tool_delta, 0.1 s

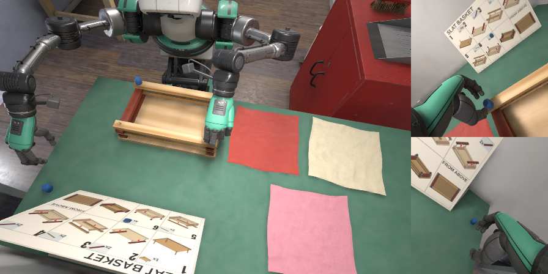R -490 613 282, -1 100 2, -25 2 -97, 45, tips 15 17 124, 24 77 126, 6 77 125, -10 40 66, -21 39 59. L 26 574 325, 0 100 -1, 19 1 98, 28, tips 15 -25 124, 24 -68 126, 6 -68 126, -10 -40 66, -21 -39 59. Base. Camera 1511, 1 88 48, 100 -1 0

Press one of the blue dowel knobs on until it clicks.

R500500500500500500500t500501500i500500500m500500500r500500499l500501500 L500500500500500500504t500502500i500497500m500499500r500500500l500500500 B500500500
